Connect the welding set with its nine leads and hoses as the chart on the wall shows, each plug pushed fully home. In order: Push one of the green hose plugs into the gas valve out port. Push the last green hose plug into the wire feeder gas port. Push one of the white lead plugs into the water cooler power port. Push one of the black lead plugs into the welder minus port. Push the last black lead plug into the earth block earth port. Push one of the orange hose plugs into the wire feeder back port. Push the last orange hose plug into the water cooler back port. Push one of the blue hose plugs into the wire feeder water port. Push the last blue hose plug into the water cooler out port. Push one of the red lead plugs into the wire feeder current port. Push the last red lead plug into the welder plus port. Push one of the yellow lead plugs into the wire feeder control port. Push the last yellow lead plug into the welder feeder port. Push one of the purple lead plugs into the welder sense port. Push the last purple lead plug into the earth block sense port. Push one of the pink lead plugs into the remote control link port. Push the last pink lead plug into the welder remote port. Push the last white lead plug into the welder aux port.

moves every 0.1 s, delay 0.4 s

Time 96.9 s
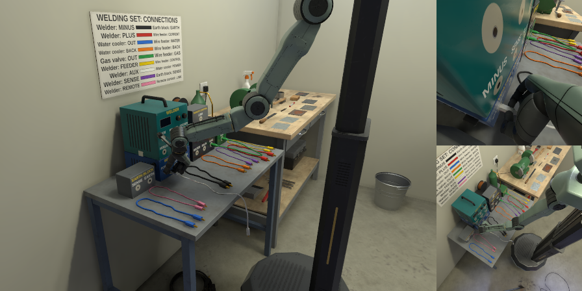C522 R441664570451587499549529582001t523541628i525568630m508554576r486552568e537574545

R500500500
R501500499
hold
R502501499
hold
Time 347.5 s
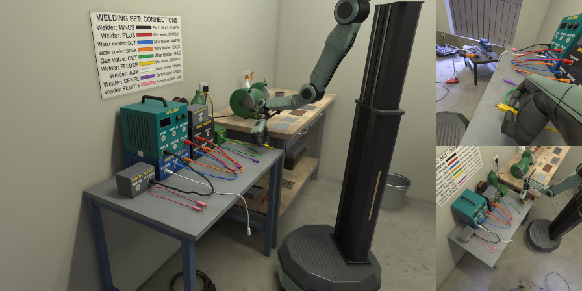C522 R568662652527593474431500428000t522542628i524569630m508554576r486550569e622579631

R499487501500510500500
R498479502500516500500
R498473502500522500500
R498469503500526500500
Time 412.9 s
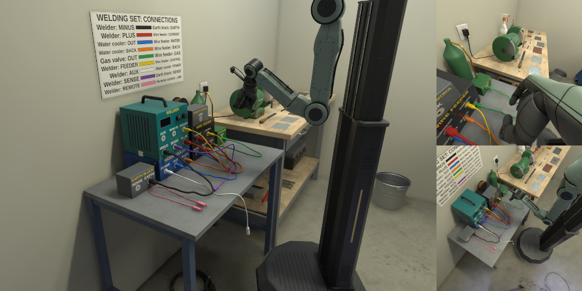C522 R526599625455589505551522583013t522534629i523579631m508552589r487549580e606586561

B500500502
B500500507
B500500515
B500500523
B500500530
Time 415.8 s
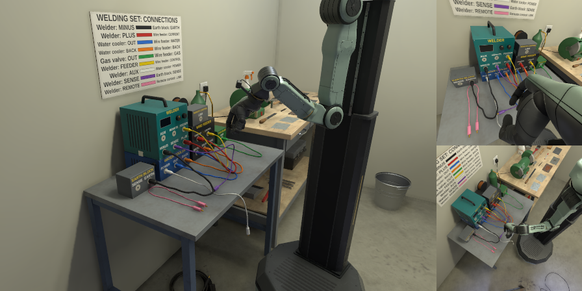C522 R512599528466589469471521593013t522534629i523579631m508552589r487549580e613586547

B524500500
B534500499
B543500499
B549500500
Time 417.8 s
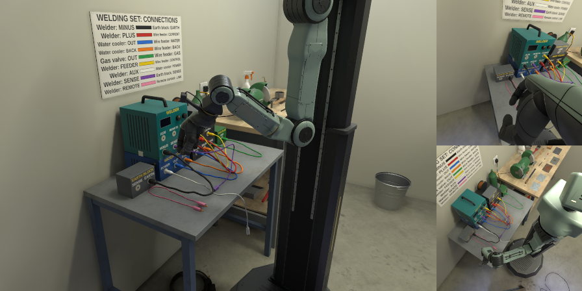C522 R467599479467589469469521593013t522534629i523579631m508552589r487549580e568586499

R500524500e501521501
R500525500e502520501
R500522500e501520501
R500521500e501520500
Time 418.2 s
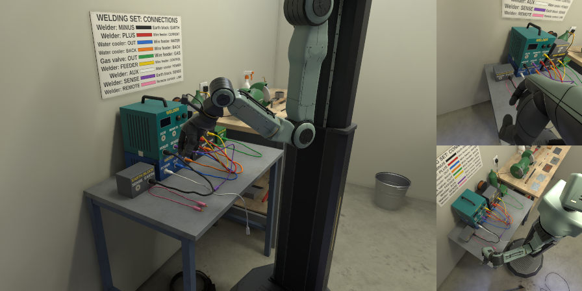C522 R467604479467589469469521593013t522534629i523579631m508552589r487549580e568591500

R500520500e500520500
R500519500e500520500
R501518500e499520500
R501520500e500520500
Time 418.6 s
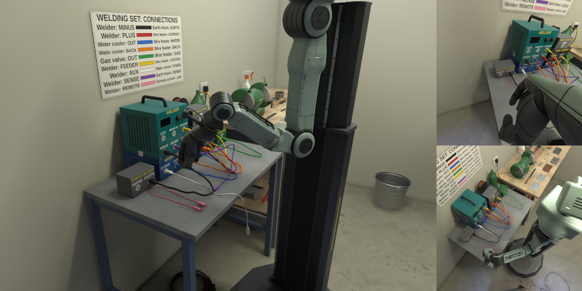C522 R467614479467589469469521593013t522534629i523579631m508552589r487549580e569600500

R500519500e499520499
R500513500e496520498
R500505500
hold
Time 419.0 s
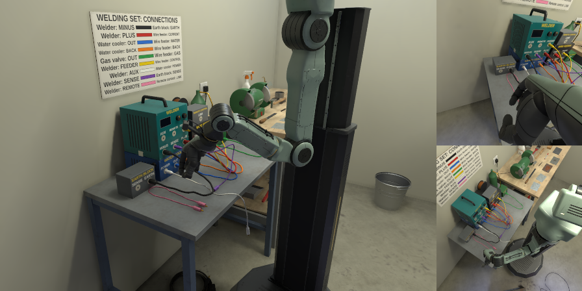C522 R467623479467589469469521593013t522534629i523579631m508552589r487549580e569609500

hold
hold
hold
R498501506501497500500t500499500
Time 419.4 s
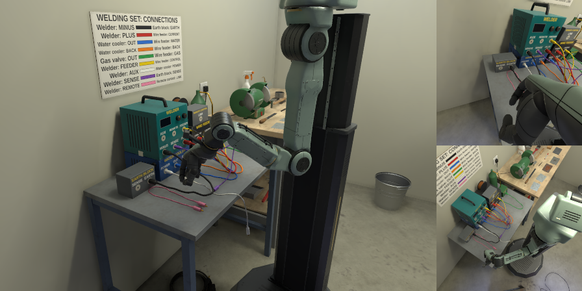C522 R467627479467589469469521593013t522534629i523579631m508552589r487549580e568614499

R497502513502492501500
R496503521502486502500
R495504529503482503500
R495504532503482504500
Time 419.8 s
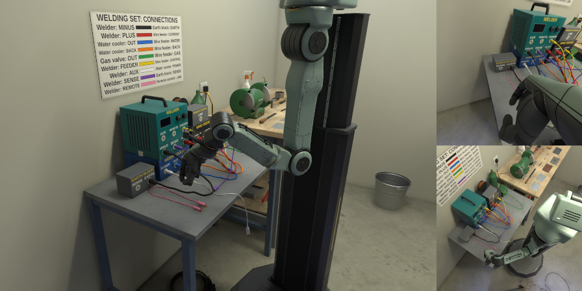C522 R467627480468589469467521592013t522534629i523579631m508552589r487549580e568614500

R496505531503483504500
R496505530503484504500
R498506531503486504500
R502507533503488503500
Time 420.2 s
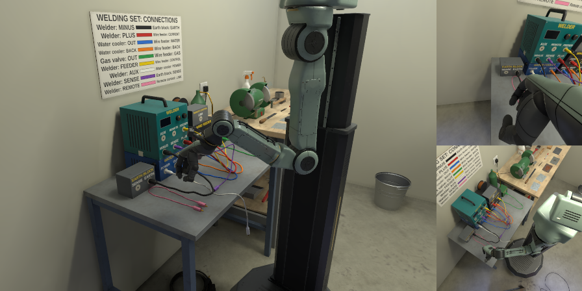C522 R465629491473590465445516582014t522533629i523579631m508552589r487549580e577613500

R504507534502490503500
R505507534502490503500
R506509535502491502500
R508510537501493502500
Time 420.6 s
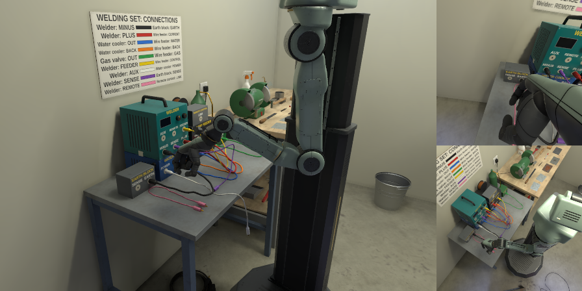C522 R465632504478590463427510568014t522533629i523579631m508552589r487549580e581613497

R509509537501493502500
R511510537501493502500
R514512538501492502500
R517513537502492501500
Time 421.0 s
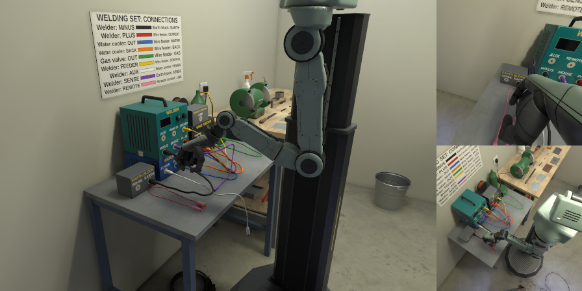C522 R469636520480590461418507557014t522533629i523579631m508552589r487549580e580613492

R526515533502492501500
R535518529501492502500
R539524520501493501500
R539528512501494500500
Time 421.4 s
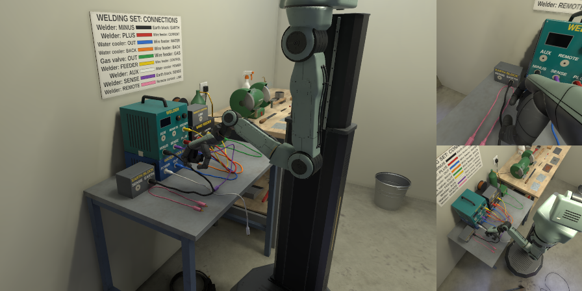C522 R475641536482590460412503547014t522533629i523579631m508552589r487549580e574613491

R531530506501496500500
R519530503501497500500
R509525501
R503517501
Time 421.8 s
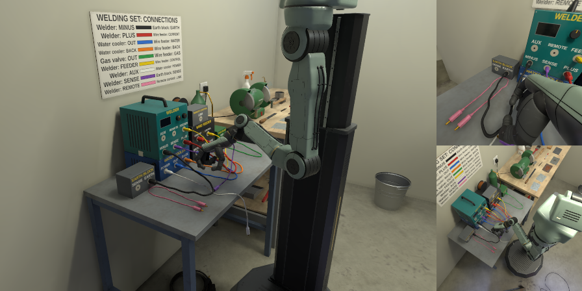C522 R492650545484590459407500537014t522533629i523579631m508552589r487549580e573613488

R501509500
hold
hold
hold
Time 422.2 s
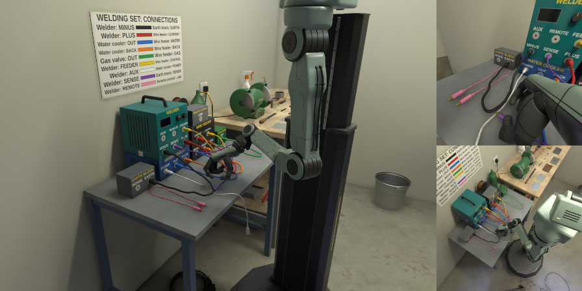C522 R497661546485590459406500534014t522533629i523579631m508552589r487549580e573613486

hold
R499504499
R498509499
R498514499
R498517499
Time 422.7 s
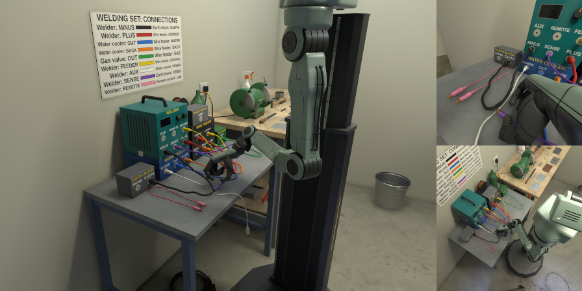C522 R498662546485590459406500534014t522533629i523579631m508552589r487549580e573613485

R498516499
R499514500
R500510500
R501505500500501500500
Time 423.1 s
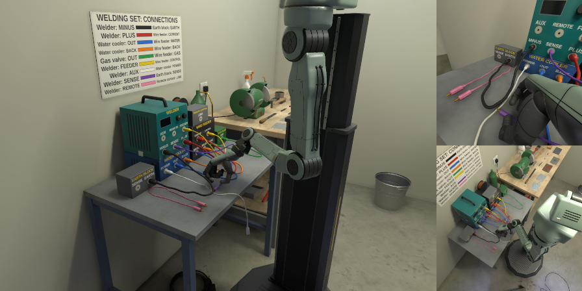C522 R497666546485590459406500534014t522533629i523579631m508552589r487549580e573613486

R501502500
R500501500
hold
hold
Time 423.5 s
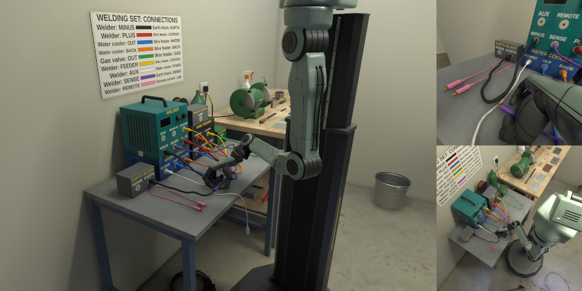C522 R496672546485590459406500534014t522533629i523579631m508552589r487549580e573613486

hold
Rt500503500i500496500
Rt500505500i500495500
Ri500495500
Rt500503500i501495500
Ri501495500
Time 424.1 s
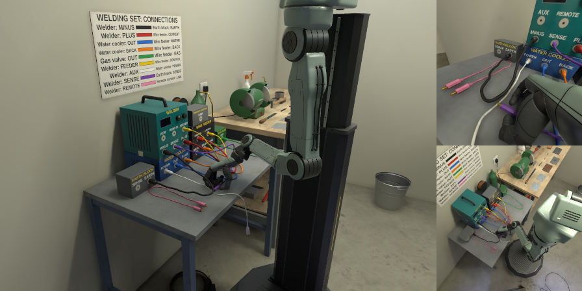C522 R496672546485590459406500535014t522533629i523579631m508552589r487549580e573613486

Rt500502500i501495500
Rt500498500i500499500
Rt501507497i501492496m500500499r500500498
Rt502516492i503485490m500500496r500500496
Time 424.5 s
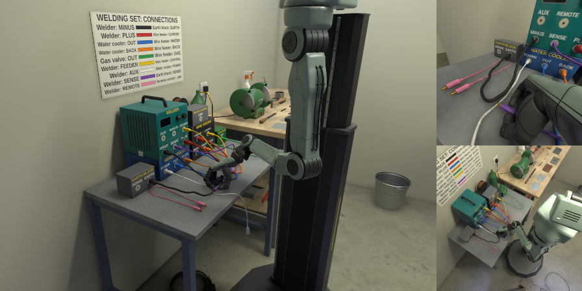C522 R496672546485590459406500535006t522538629i524573631m508552589r487549580e573613486

Rt503523487i505480486
R500497500t503521489i504482488m500500496r500500496
R500493500t503522489i504479488m500500496r500500497
R500487500t503518492i504482491m500500496r500500497
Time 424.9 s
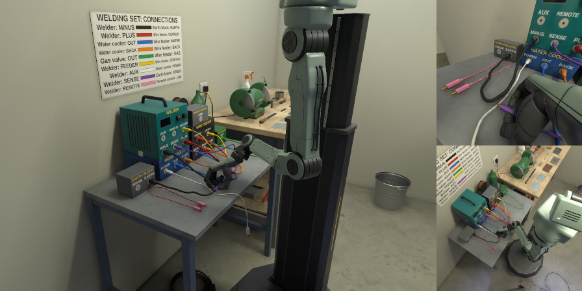C522 R496672546485590459406500535003t522539628i525569630m508552589r487549579e573613486

R500481500t503514494i503486493m500500496r500501497
R500480500t502510496i502490495m500500496r500501497
R500485500i502489494m500500496r500501497
R500491500t502512494i500488493m500500497r500501497
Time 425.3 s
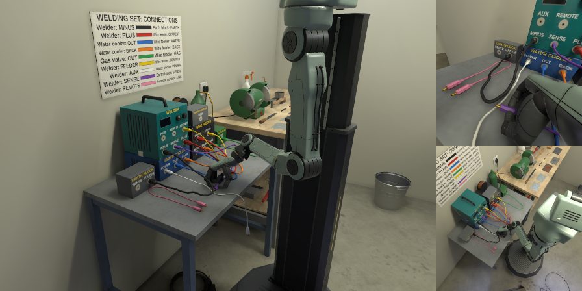C522 R496670546485590459406500535000t522541627i525568630m508553583r487549574e573613486

R500496500t503513493i502487492m500501497r500501497
Rt503513494
Rr500501498
hold
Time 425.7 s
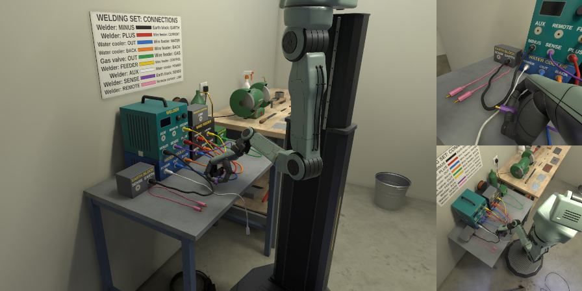C522 R496663545485590459406500535001t522540628i526568630m508553578r487550570e573613485

Rt502511495i498489494
R497498500500501500500
R493494499500504500500
R486487497500508500500
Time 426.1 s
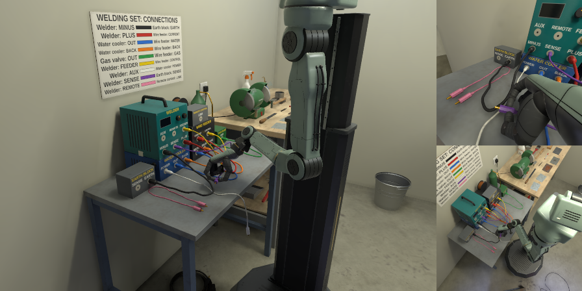C522 R496662545485590459406500535001t522540628i529568630m508554576r486551567e573613485

R476478494500513500500
R470473493500517500500t503514494i502486493
R469472493500518500500t503516492i502484491
R469472493500518500500t503519490i501482489
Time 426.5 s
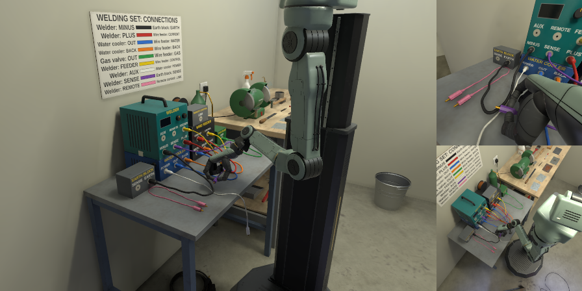C522 R494660545483590460408500539001t521540628i526568630m508554576r486551567e574613485

R470477492500518500500t504521489i500481488
R472483491500519500500t504523487i502478486
R473486491500519500500t505524486i504477484
R475492490500519500500
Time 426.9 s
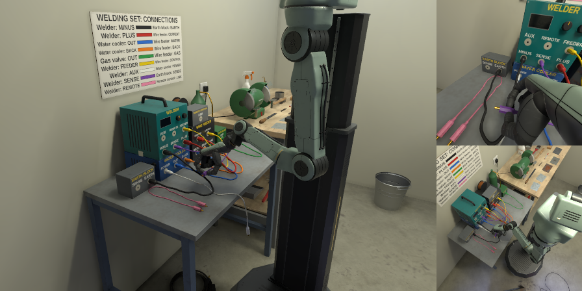C522 R481649543475590465420501561001t521540629i528567631m508554576r486551567e579612486

R477500488500519500500
R478505487500519500500
R479507486500519500500
R480511486500520500500
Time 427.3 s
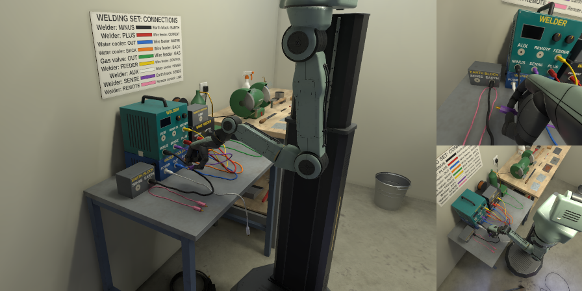C522 R468641540467590474441502581001t520540628i525567631m508554576r486551567e580613491

R480513485500521500500
R478515484500522499500
R475517482499524499500
R474517481499525500500
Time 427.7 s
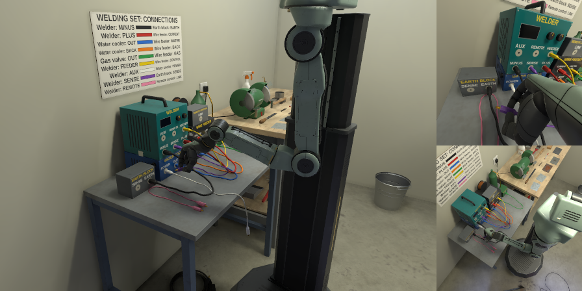C522 R458644535461591485467502594001t520541628i525567631m508554576r486551567e575614497

R474517482499525499500
R474517484499525499500
R475516488499523499500
R476515493499521499500
